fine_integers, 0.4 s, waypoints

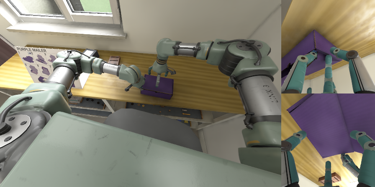R 543 16 151, 4 0 -100, -59 81 -2, 118, tips 0 -67 147, 58 34 146, -58 34 147. L 501 129 88, 42 -8 -90, 13 99 -3, 22, tips 0 14 147, 4 -26 145, -15 -7 148. Base. Head 15 59. Camera 93 18 666, 49 13 -86, 26 -97 0
54296,1571,15125,-9692,29506,-161,11833,0,-6683,14679,5831,3360,14631,-5817,3398,14651,50135,12862,8757,1686,26928,-756,2221,0,1402,14677,397,-2618,14525,-1521,-717,14771,0,0,0,2615,10317

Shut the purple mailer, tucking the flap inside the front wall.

54154,1554,15000,-9722,29507,-152,11824,0,-6698,14675,5845,3355,14622,-5791,3373,14657,48115,14252,9600,1960,27147,-679,4664,0,1406,14675,575,2129,13115,-3057,-5397,14833,-20,0,1,2595,10319
